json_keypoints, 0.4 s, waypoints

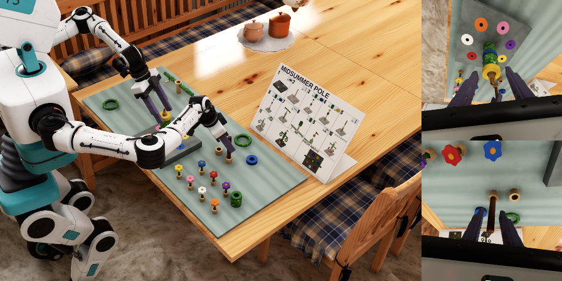R 626 -345 101, 45 -7 -89, 15 99 0, 37. L 474 -128 170, 27 -36 -89, 81 59 0, 66. Base. Camera -152 -1432 1351, 40 62 -68, 84 -54 0
{"right": {"points": [572.8, -337.2, 207.8, 622.2, -373.4, 100.7, 630.6, -316.8, 100.8]}, "left": {"points": [442.1, -85.0, 277.1, 508.9, -102.9, 169.9, 439.1, -153.6, 169.7]}, "base": [0.0, 0.0, 0.000]}

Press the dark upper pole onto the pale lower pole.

{"right": {"points": [577.1, -338.0, 195.5, 629.7, -356.0, 88.6, 632.6, -336.0, 88.6]}, "left": {"points": [441.8, -85.5, 277.2, 508.6, -102.8, 170.0, 439.3, -154.1, 169.8]}, "base": [-0.6, 0.1, 0.000]}
